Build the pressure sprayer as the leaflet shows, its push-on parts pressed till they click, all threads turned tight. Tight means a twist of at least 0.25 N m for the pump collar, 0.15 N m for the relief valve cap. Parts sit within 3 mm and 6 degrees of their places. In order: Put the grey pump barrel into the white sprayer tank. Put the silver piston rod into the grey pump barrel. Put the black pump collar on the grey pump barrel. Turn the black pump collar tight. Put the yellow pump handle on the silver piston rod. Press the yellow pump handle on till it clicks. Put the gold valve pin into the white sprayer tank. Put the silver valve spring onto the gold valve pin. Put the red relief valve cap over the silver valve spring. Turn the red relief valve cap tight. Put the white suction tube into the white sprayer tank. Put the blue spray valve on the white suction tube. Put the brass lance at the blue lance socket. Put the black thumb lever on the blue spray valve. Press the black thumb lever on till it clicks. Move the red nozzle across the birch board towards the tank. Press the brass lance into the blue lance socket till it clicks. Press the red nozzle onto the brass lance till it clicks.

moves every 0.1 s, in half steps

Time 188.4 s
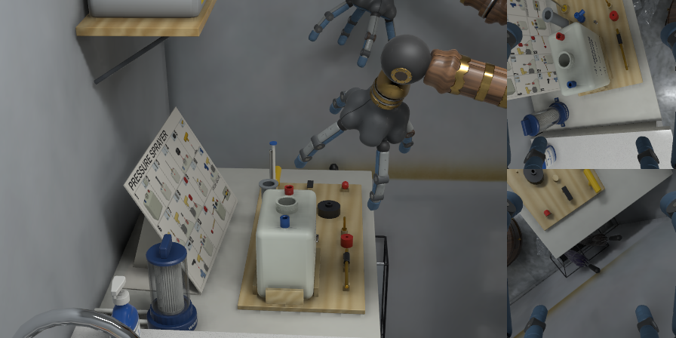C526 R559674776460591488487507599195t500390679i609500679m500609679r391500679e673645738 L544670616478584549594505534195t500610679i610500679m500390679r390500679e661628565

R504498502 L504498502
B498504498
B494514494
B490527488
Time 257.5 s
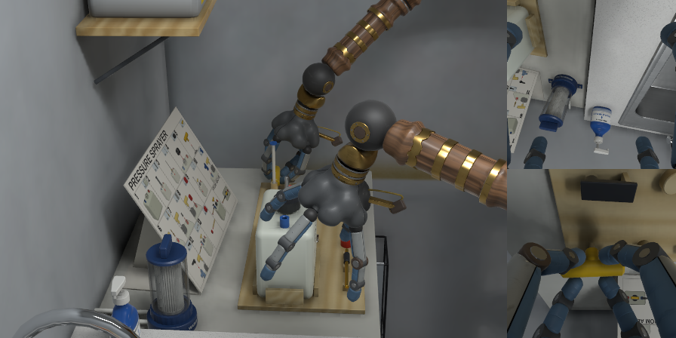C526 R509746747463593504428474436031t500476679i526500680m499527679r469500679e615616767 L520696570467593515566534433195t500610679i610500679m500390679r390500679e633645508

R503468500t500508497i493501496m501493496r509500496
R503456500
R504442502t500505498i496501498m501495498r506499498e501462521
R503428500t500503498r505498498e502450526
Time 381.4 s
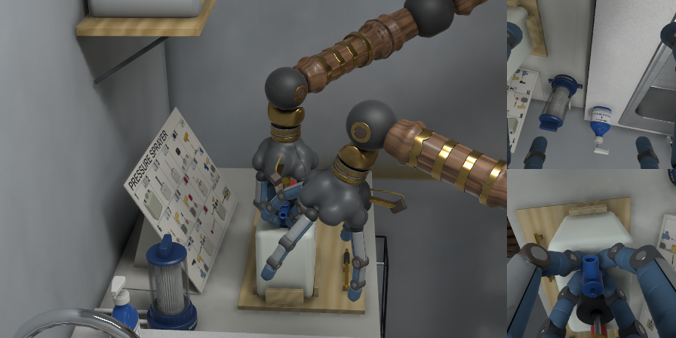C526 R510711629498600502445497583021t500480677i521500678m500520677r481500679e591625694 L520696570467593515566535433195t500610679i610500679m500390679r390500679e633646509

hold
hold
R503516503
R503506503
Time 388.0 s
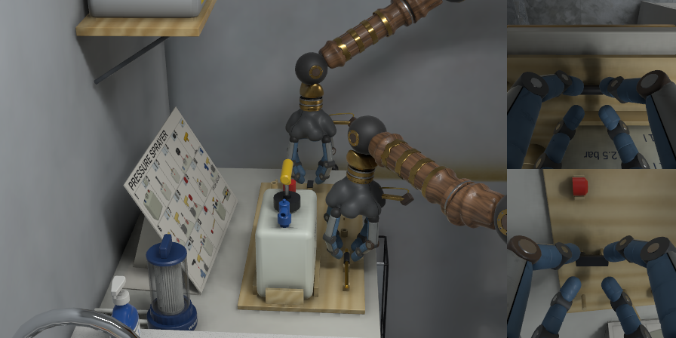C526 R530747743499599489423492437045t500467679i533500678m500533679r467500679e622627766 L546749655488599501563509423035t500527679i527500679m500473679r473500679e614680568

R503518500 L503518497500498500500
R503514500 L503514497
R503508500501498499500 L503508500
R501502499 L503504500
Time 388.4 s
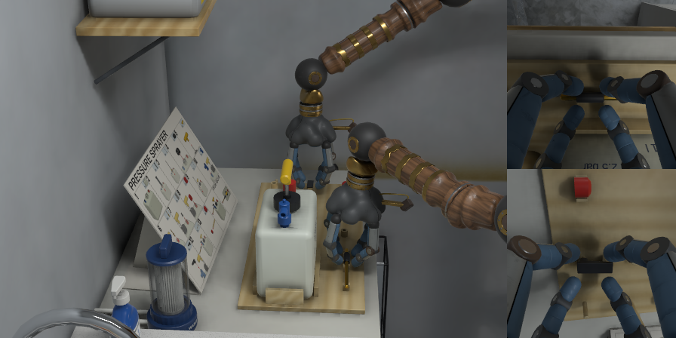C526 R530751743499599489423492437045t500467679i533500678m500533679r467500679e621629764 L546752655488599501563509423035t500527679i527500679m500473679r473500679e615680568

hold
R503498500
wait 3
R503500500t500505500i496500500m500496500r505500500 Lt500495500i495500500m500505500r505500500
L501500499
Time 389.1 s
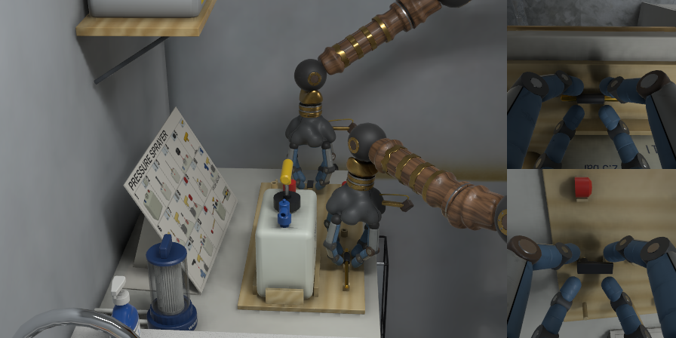C526 R530751743499599489423493436044t500468679i532500678m500532679r468500679e621629764 L546752655488599501563509423033t500526679i526500679m500474679r474500679e615680568

R503500497t500505500i496500500m500495500r505500500 Lt500495500i495500500m500505500r505500500
Rt500505500i496500500m500495500r505500500 Lt500495500i495500500m500505500r505500500
Rt500505500i496500500m500495500r505500500 Lt500495500i495500500m500505500r505500500
Rt500505500i496500500m500495500r505500500 Lt500497500i494500500m500506500r503500500
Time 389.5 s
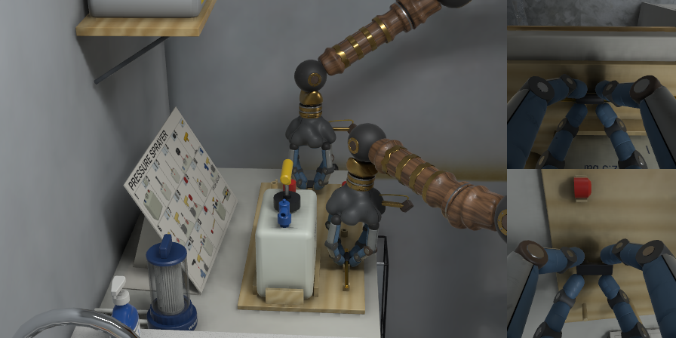C526 R530751743499599489423493436031t500475679i527500679m500526679r474500679e621629764 L546752655488599501563509423022t500520679i521500680m500479680r479500680e615680568

Rt500505500i496500500m500495500r506500500 Lt500498499i497500498m500504498r504500498
Rt500501500i496500500m500495500r501500499 Lt500495497i493500496m500508495r508500495
Rt500499500i495500500m500498500 Li493499495r509501495
R501496499t500502499i499500500m500498499r503500499 Lt500495497m501506496r507501496
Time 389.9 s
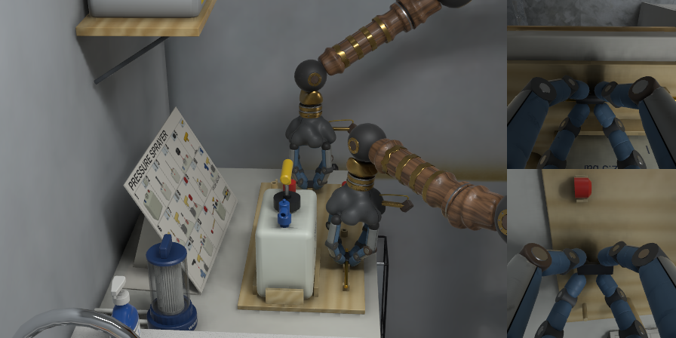C526 R530751743499599489423493436026t500477679i524500679m500523680r476500679e621629764 L546752655488599501563509423018t500519679i519501679m499482678r481499678e615680568

R503490500t500506497i496500497m501494497r508500497 L503490500m502504498r505502498
R503478500t500508497i494500496m501492496r511500496 L503478500i495498498
R503462497501502504500i493500496r509499496e506478524 L501462499m503505498r505503498
R503446489504502510500r508497497 L500444494
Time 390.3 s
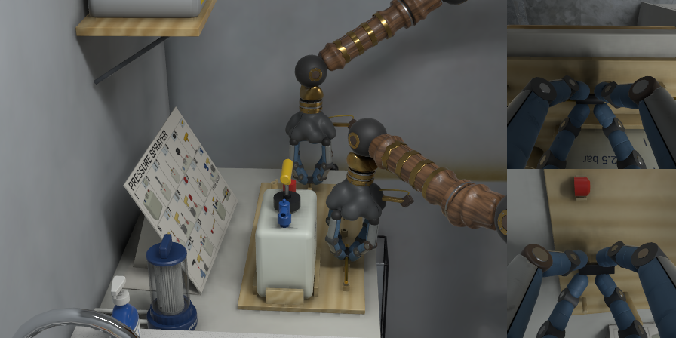C526 R530747743498599490423492437021t500480678i522498678m499521678r479503679e622627767 L546748655488599502563509423017t500518678i518501678m499482678r481499678e615681568

R502432476507500516500t500504498i495503498 L496426487r506504497
R500420459509500521500r507495497 L492412480e497500508
R499416443511502526500 L485408464497502500500e494500506
R497418431509502530500 L477410447e496500501
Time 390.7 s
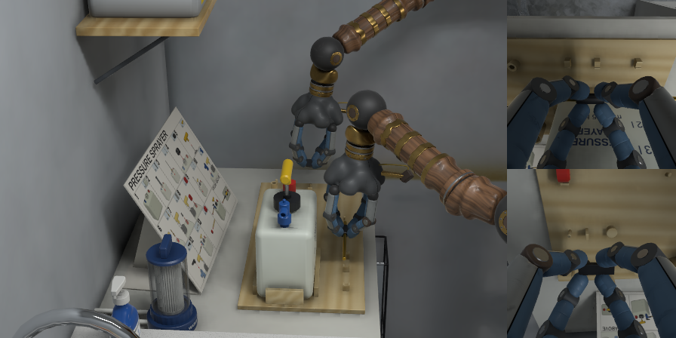C526 R529730735482598497424484437022t500479679i522499678m499521678r478502679e628619778 L544730650488599501563509423017t500518678i518501678m499482678r481499678e614680567

R495424422506502530500 L469420433i495497497r506504497e497498497
R492426419506502530500 L464430424e499498493
R492430416504500527500 L460440417500500500500e497498489
R492434414501500524500i496504498m503494497r508494496 L458450413e496496487
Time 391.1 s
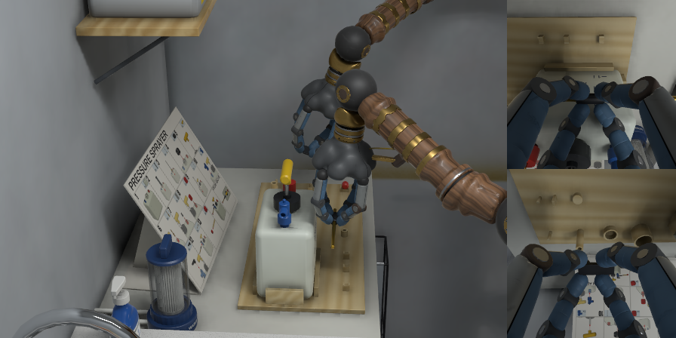C526 R527714718461592502428471436022t500479679i522499678m498521678r478502679e630617780 L536714634488599501562509422017t500518678i518501678m499482678r481499678e614679563

R489438411500500520500 L457458408e495496486
R488440409497500517500 L456466404e493494484
R487442411494500514500 L454472403i495496498m504504498r506505497e491492481
R488444409494498508500 L456478404499502501500e485486470
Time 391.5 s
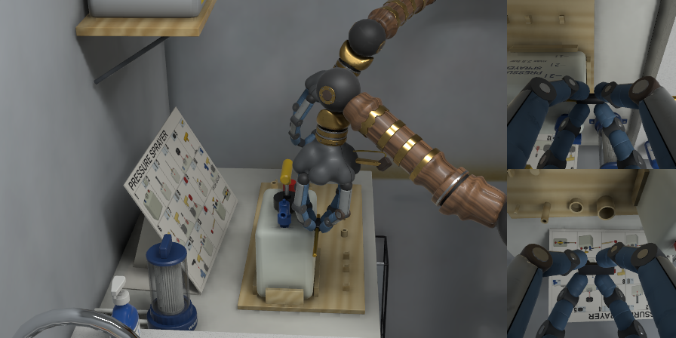C526 R523700698449586500433461437022t500479679i522499678m499520678r478501679e626618776 L526706614488599502562509422017t500518678i518501678m499482678r481499678e613678558

R487446408491498503500 L454484406e469470430
R485448406490498498500 L453486404e455446391
R484452405490498493500t500505497i496504498m504495497 L451488405e455432383
R484454405490496487500 L455492410500500500500e468440409
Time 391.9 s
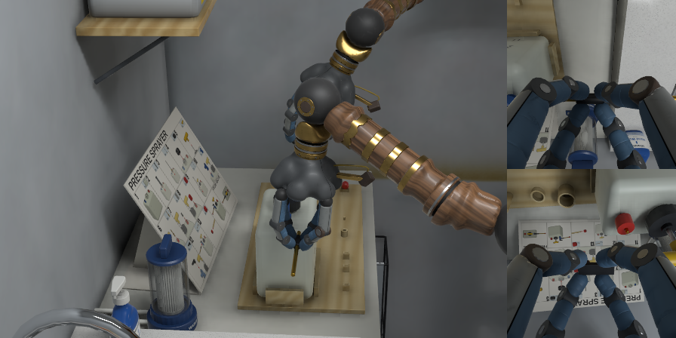C526 R519689677451587494433458439022t500479679i522499678m499520678r478501679e614617766 L514704593488599501561508421017t500518678i518501678m499482678r481499678e606667538

R485456403492496483500 L459496423e473446426
R484460405492498480500 L466498438e479454443
R481466402494498476500 L473500457e484472468
R480472400496498473500 L479502475i495496497m505505497
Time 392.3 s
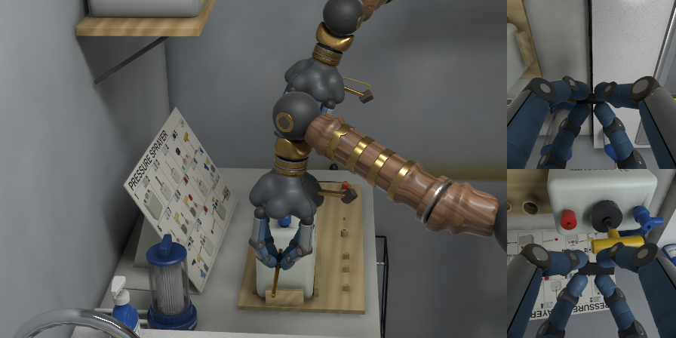C526 R515681655465593488428465440022t500479678i522499678m499521678r479501679e599611750 L506704579489599501561508421017t500518678i518501678m499482678r481499678e601658526

R480484398499498470500 L490500498
R483498398499498470500 L501498516
R484518410502498473500 L505498517
R489536430503498477500e467490382
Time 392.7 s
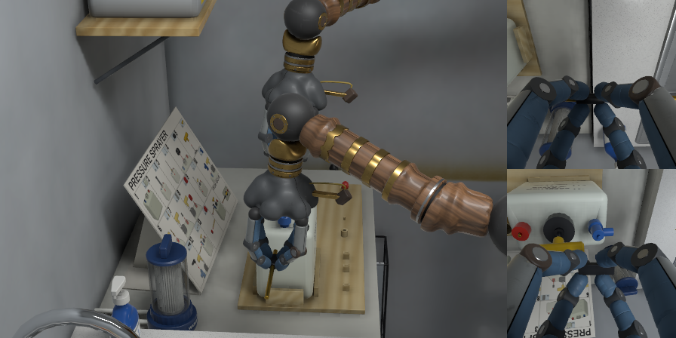C526 R511681634488599488423483439022t500479678i522499678m499521678r479501679e587607723 L504704580488599501562508422017t500518678i518501678m499482678r481499678e600658527

R494546456502500484500i496505498m505495498
R498548480502500490500
R503542497500500494500
R503528503
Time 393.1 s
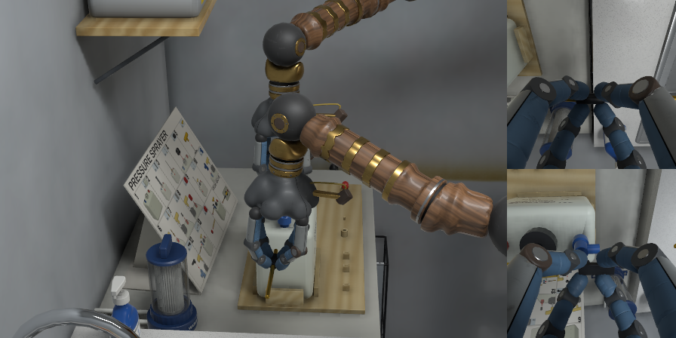C526 R510692627498599490422492438022t500479678i522500678m499521678r479501679e585609709 L504704580488599501561508422017t500518678i518501678m499482678r481499678e600658527

R503514503
R503504500
hold
hold
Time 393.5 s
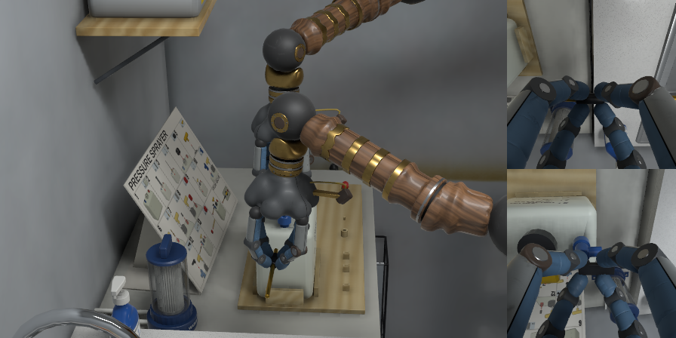C526 R510694627498599489421492439022t500479678i522500678m499521678r479501679e585610708 L504704580488599501561508422017t500518678i518501678m499482678r481499678e600658527

R504498502
hold
R504498504
R507498504
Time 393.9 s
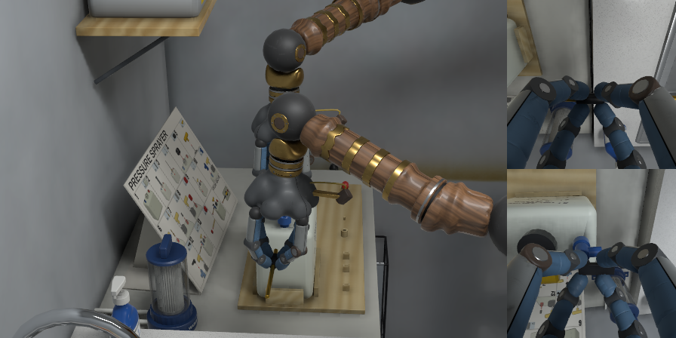C526 R510694627498599489421492439022t500479678i522500678m499521678r479501679e585610709 L504704580488599501561508422017t500518678i518501678m499482678r481499678e600658527

R506498503501500499500
hold
R503496500
hold
